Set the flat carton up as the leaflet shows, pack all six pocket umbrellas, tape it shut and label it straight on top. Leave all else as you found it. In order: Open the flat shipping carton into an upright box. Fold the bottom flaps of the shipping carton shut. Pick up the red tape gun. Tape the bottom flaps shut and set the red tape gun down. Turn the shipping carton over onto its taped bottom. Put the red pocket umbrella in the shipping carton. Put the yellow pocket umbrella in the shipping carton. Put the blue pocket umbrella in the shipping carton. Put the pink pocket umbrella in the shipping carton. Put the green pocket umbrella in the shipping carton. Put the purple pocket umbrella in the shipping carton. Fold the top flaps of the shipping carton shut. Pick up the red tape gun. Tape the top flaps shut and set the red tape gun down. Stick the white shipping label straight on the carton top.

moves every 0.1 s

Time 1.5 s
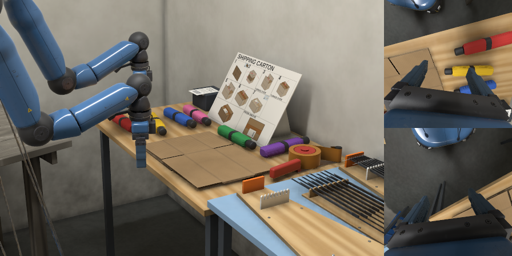C520 R461675673500600500491500600094e395635632 L451667790500600500491500600094e389632745

hold
B501500501
B505498502
L500500500 B510497504
B515495506
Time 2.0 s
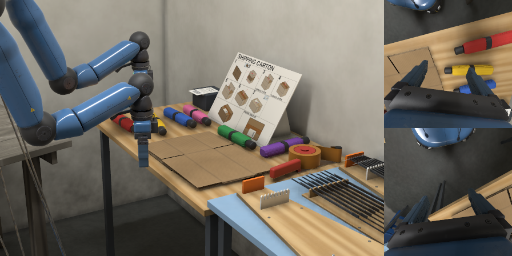C520 R463675674500600500490500600094e397635632 L452667790500600500490500600094e391632745

B519494508
B523492509
B527491511
B530490512
B532490513
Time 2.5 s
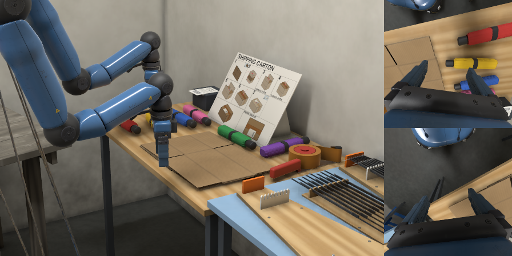C520 R479675675500600500486500599094e413635631 L463667791500600500486500599094e402632744

B533490514
B535489515
B536488515
B536488515
B535489515
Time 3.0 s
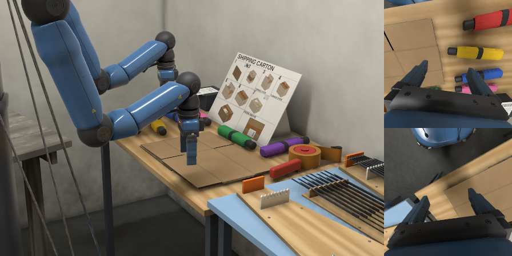C520 R499675679500600500480500598094e435635631 L476668794500600500480500598094e418632743

B534490514
B533490513
B530490513
B527491512
B523493510
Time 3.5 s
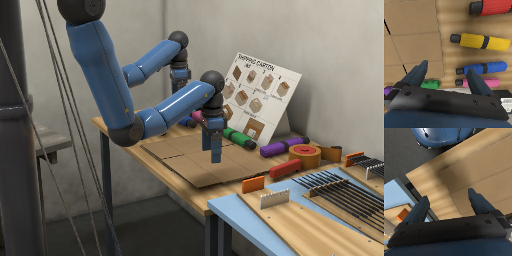C520 R516676683500600500475500597094e455635632 L487668796500600500475500597094e432632743

B519494508
B514495506
B510497504
B506498502
hold
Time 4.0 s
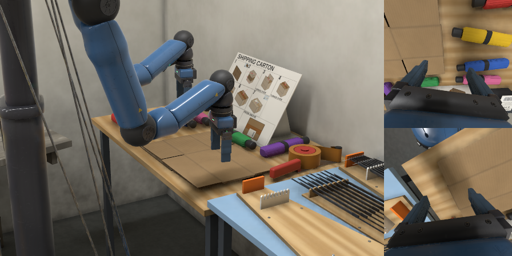C520 R522676684500600500474500596094e463635633 L491668798500600500474500596094e438632743

hold
hold
hold
hold
hold
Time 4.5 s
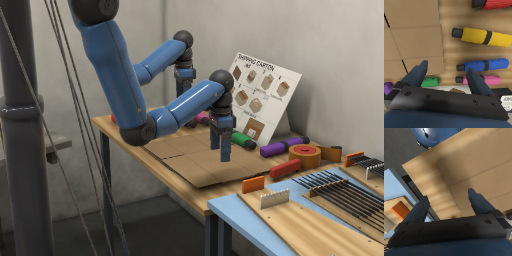C520 R522675684500600500474500596094e463635633 L491667797500600500474500596094e438632743

R503501502501499501460 L501502501502505498460
R507503504503498501460 L500505501504510497460
R512505507506497502460 L499510501501517499460
R516507510508495504500 L499514501498525502500
R520507512509494504460 L499516501498529503460
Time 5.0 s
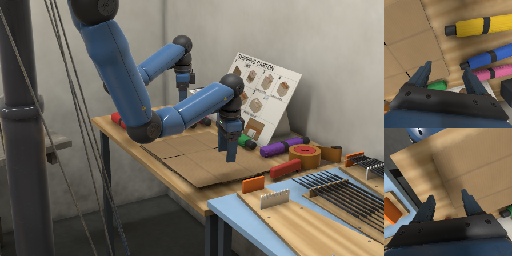C520 R528678688495599510468489594057e467633634 L491673798501600500506500600070e437633742

R521508513509494504471 L499517501500530501460
R521508513509494504500 L499517501500531500460
R520508513510494503500 L498516501500531500460
R520508512510495503500 L498516501500531500466
R520507512510495504500 L498516501500531500500
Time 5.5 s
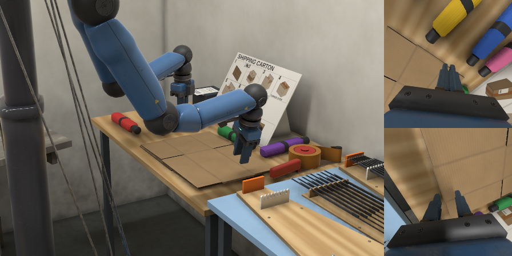C520 R539683695485595526459470586035e479628637 L490682799500600500561500579000e436634741

R519506512509495503500 L498515501500529500500
R517506510508495502500 L499514501500527500500
R512504507507496502500 L499511501501520500500
R508502504504498501500 L499506501501513500500
R503501502502499500500 L499502500500506500500
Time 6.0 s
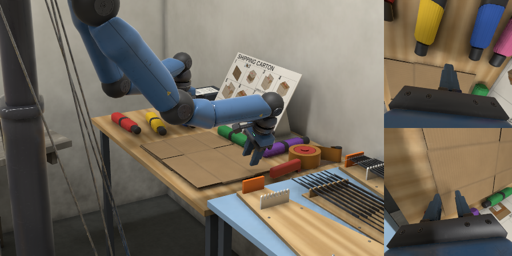C520 R546686699479591536455458579035e489622640 L490688799500600500586500551000e435634741

R501499501501500500500
L500500500500500500500
hold
R499500499 L499500499
R495501496 L496500496
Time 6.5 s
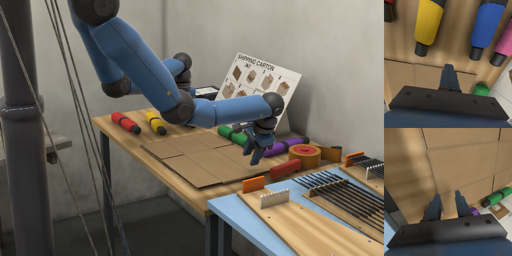C520 R546686699479591537455458579035e489622640 L489689799500600500587500550000e435634741

R492503492 L493502493
R490508491 L492507491
R490514493 L492514491
R494520497 L496520494
R497523500 L499523497
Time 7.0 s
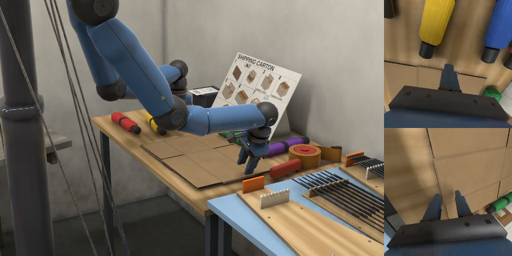C520 R542693696479591537455458579035e485625637 L486696795500600500587500550000e432636737

R499520503 L501520498
R498514505 L502515497
R496507506 L502508497
R495502508 L501503498
R495498509 L500500499
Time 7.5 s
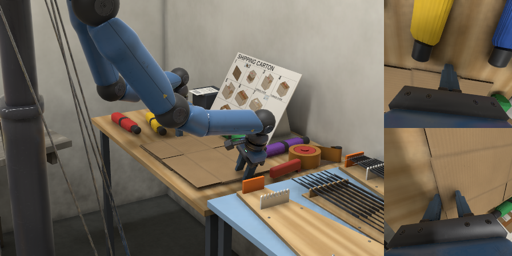C520 R541699699479591537455458579036e486624639 L487702794500600500587500550000e432636736

R494495509
R493491510
R493488512 L502500496499501499500
R492486513
R491485513502500502507
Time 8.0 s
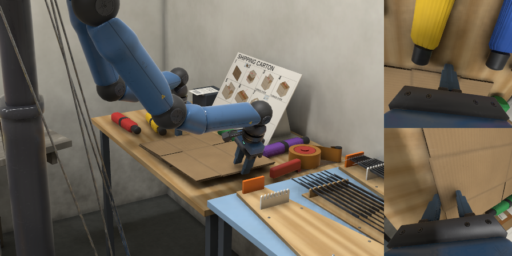C520 R539693702481592534455461580039e484625640 L486702796499600503587499550000e431636736

R491483513503499502500
R491481512504499502500
R493479509
R493477509
R492474512 L503500493497500499500
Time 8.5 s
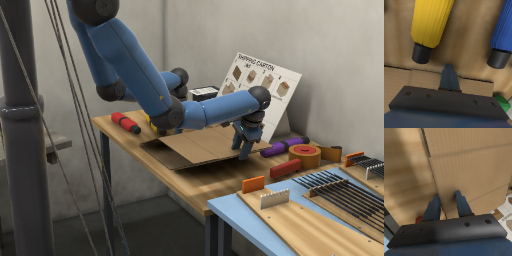C520 R537681705480591536455459579037e482626640 L486702795499600502587500550000e431636736

R490471516 L502500495497500499500
R487469521 L501499497496500498500
R485469526 L501499498494500497500
R483472530 L501498498491500495500
R481475532 L500497499488500493500
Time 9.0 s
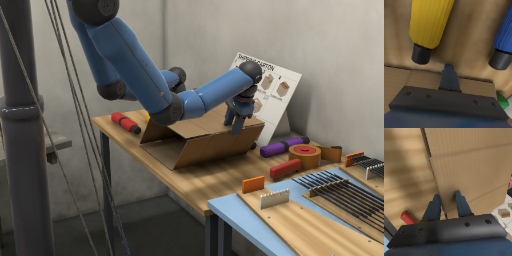C520 R531664717480591537455458579037e482624645 L486702794505600492587500550000e432635738

R480480533 L501497499486500492500
R480484533 L501497499485501491500
R480488533 L501497499484501491500
R480492534 L501497499483500491500
R481495535 L500498499484500492500
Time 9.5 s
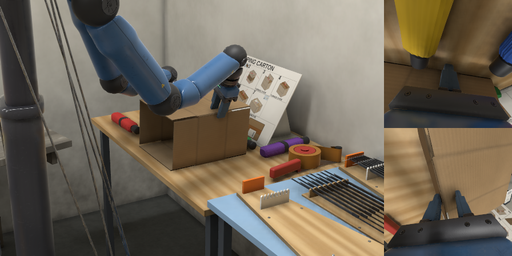C520 R520657735479591536455458579036e480621655 L487700794521591463587500549000e433632748

R481498534 L500498499486500492500
R484500527 L500498499490500494500
R490500517 L500498499493500496500
R500499499 L501498499496500498500
R510497482 L501499500498500499500
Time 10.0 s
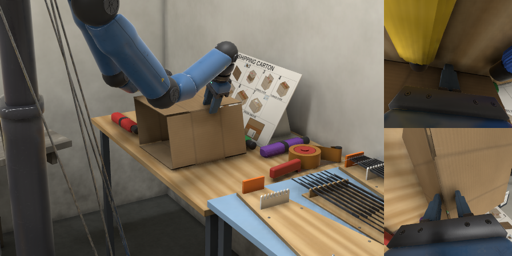C520 R515657743479591537455458579035e479617661 L487700794528582450587500549000e434629755

R517495470 L500500499
R519493465
R519489466 L499499500
R517486468 L499498501
R515485474 L499491502
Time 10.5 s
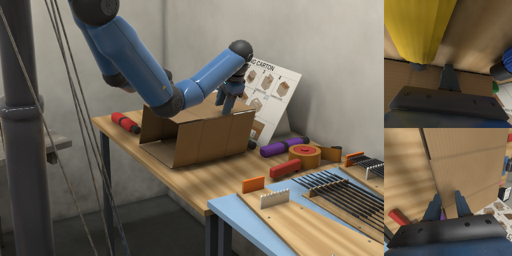C520 R526651725479590537455457579035e482621652 L487699794528582450587500549000e434629756

R512487479 L498482503
R509491484 L497472504
R506496487 L496465505
R504498491 L497470504
R502499495 L499479502500500500500
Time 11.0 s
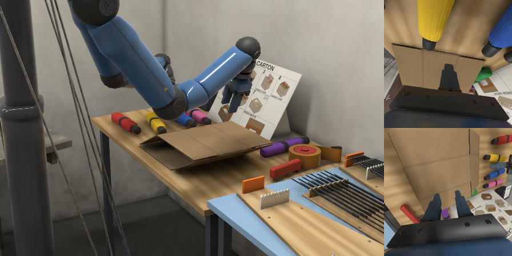C520 R529648718479591537455457579035e484622649 L485684796528582450587500549000e432630754

L500489501
R501500500
hold
hold
R501499496502503497497 L505497494502499498532
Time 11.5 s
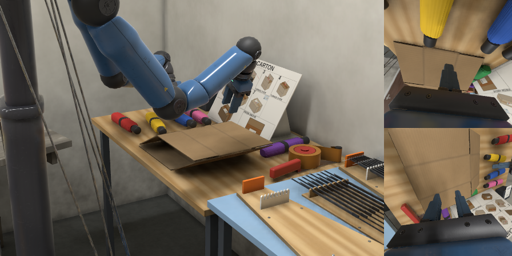C520 R530647718480591537455458579035e484621648 L485682796529582451587500550000e432630754

R503498491504508494500 L511493486504496495500
R506496484506513490500 L519489475506493492500
R508494479509518487500 L526485466509491489500
R509493475511521484500 L530481460510490487500
R510492472511522483500 L531479458510490486500
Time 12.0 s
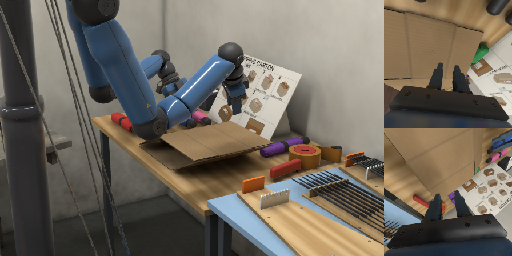C520 R534645707515584552471453584032e471632636 L499674780550581470576476560032e425637735

R510490471512523483500 L531478458511489486500
R510489470512523483500 L531477458511489485500
R510489468512523482500 L531476457510489485500
R509489467512523482500 L530476458510490484500
R508488467511521483500 L527477460510491484500
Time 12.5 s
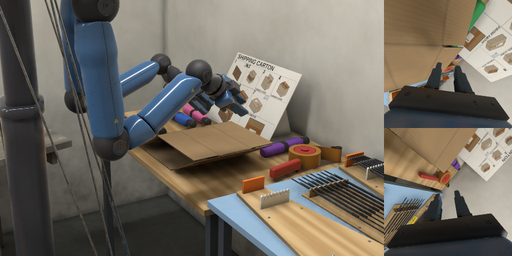C520 R540639689563558551490441580032e447639618 L516661756574567498552444565032e409639715

R507488469510519485500 L524478463509492485500
R505491477508514488500 L518483472506494488500
R504495486506509492500 L512489482504497492500
R503498493 L506495492502499496500
R501500498500501499500
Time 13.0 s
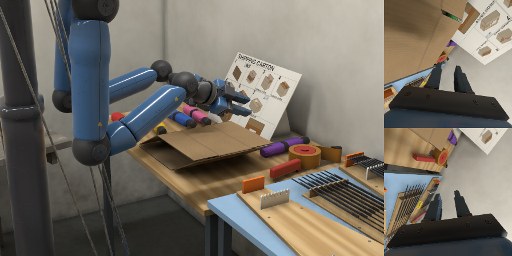C520 R542635680580542544495433574032e436639609 L523654745583554510537432563032e400638713

hold
hold
B499500501
B492501508
L500500500 B480502521
